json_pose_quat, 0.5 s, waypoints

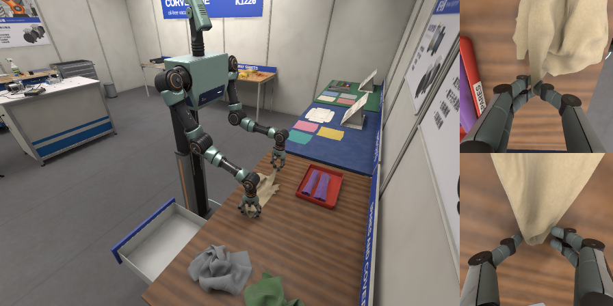R 480 -184 817, 0 0 -100, 92 40 0, 46, tips 0 -32 145, 12 31 146, -12 31 147. L 484 168 902, 0 -5 -100, -100 0 0, 0, tips 0 4 146, 12 -4 148, -12 -3 146. Base. Camera 819 -876 1716, -46 70 -55, 84 55 -2
{"right": {"position": [0.480, -0.184, 0.817], "rotation": [0.001, -0.550, -0.835, 0.000], "gripper": 0.046, "thumb": [0.000, -0.032, 0.145], "index": [0.012, 0.031, 0.146], "middle": [-0.012, 0.031, 0.147]}, "left": {"position": [0.484, 0.168, 0.902], "rotation": [0.017, 0.708, -0.706, 0.016], "gripper": 0.000, "thumb": [0.000, 0.004, 0.146], "index": [0.012, -0.004, 0.148], "middle": [-0.012, -0.003, 0.146]}, "base": [0.000, 0.000, 0.000]}

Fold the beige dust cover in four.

{"right": {"position": [0.479, -0.183, 0.818], "rotation": [0.001, -0.549, -0.836, 0.000], "gripper": 0.037, "thumb": [0.000, -0.027, 0.145], "index": [0.012, 0.027, 0.146], "middle": [-0.012, 0.026, 0.147]}, "left": {"thumb": [0.000, -0.024, 0.128], "index": [0.012, 0.020, 0.135], "middle": [-0.012, 0.018, 0.135]}}
